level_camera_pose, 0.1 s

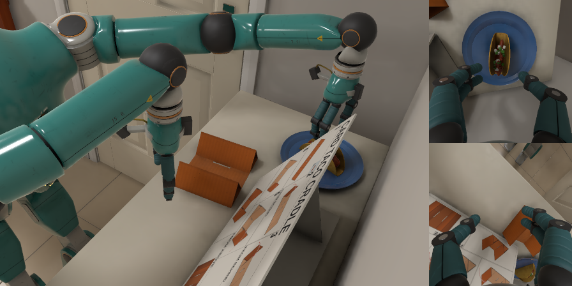R -63 559 515, -1 100 0, -18 -1 98, 72, tips 0 -45 145, 12 44 146, -12 44 146. L 297 582 693, 4 100 -4, 76 0 65, 63, tips 0 41 145, 12 -39 146, -12 -39 146. Base. Camera 686, 3 68 74, 100 -5 0
R484640379499600500482499598072t500500500i500500500m500500500 L574645423504600496576500565063t500500500i500500500m500500500 B500500500

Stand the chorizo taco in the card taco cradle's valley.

L574650424504600496576500565058t500497500i500502500m500502500
